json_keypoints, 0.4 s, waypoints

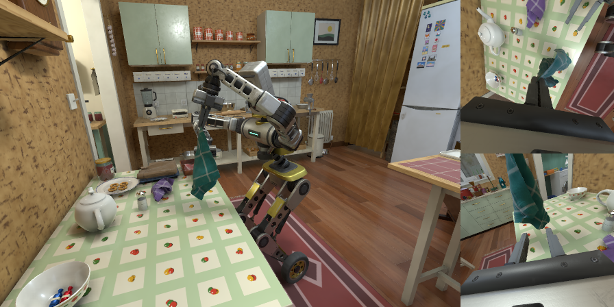R 439 54 910, 44 87 -21, 89 -46 -1, 36. L 493 195 1116, 33 -7 -94, -92 19 -34, 2. Base. Camera 796 984 1268, -45 -84 -31, -87 48 -4
{"right": {"points": [385.9, -50.3, 934.7, 414.6, 66.8, 909.7, 464.0, 41.5, 909.4]}, "left": {"points": [453.5, 203.4, 1229.2, 483.3, 197.1, 1112.6, 503.4, 192.9, 1120.0]}, "base": [0.0, 0.0, 0.000]}

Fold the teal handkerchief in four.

{"right": {"points": [376.1, -60.0, 941.5, 404.5, 57.2, 916.4, 454.0, 31.9, 916.1]}, "left": {"points": [453.5, 203.3, 1250.9, 482.9, 197.2, 1134.1, 503.6, 192.8, 1141.8]}, "base": [0.0, -0.1, 0.000]}
